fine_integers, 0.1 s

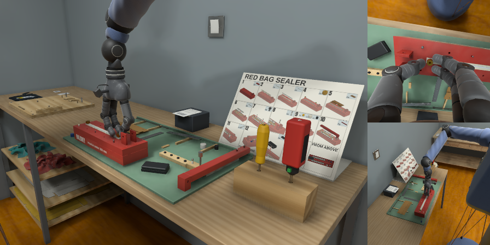R 579 -64 98, -1 0 -100, -27 96 1, 15, tips 0 -19 176, 15 18 178, -15 18 178. Camera 261 -917 406, 54 79 -30, 82 -57 0
57871,-6368,9835,4241,-30995,-57,1474,0,-1927,17602,1517,1804,17778,-1517,1791,17769

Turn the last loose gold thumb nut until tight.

58004,-6330,9813,10462,-29472,-35,1484,0,-1867,17598,1517,1809,17785,-1517,1817,17762
